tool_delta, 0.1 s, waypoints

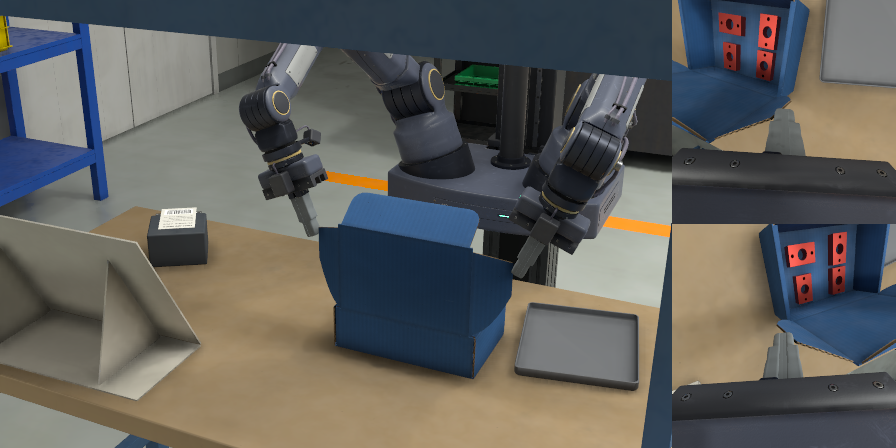R -51 657 1519, 34 92 -21, 78 -40 -47, 0. L 283 658 1352, -37 92 15, 85 40 -35, 0. Base. Camera 860, -1 39 92, 100 1 0

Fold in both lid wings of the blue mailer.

R519524512488504493501 L518476512512504507500 B501501499
